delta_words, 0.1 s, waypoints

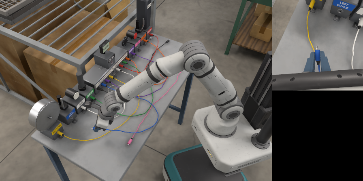R -187 1031 684, -42 91 2, 6 0 100, 12. Base. Camera 1956, 0 75 67, 100 0 0

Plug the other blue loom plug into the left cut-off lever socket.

R left 33 down 8 away 24 cw 10 close 12 B500500500
